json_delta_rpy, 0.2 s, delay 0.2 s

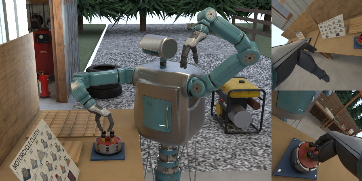R 459 -96 124, -3 9 -100, -41 91 9, 26, tips 15 26 125, 24 67 125, 6 67 125. L 325 306 496, 0 0 -100, -100 0 0, 96, tips 15 12 123, 21 -106 124, 4 -106 125. Base. Camera 1563 1000 776, -75 -60 -28, -63 78 0

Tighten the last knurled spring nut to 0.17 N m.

{"right": {"position": {"x": -0.1, "y": -3.1, "z": -2.7}, "rotation": {"roll": -0.1, "pitch": 0.0, "yaw": 3.8}}}
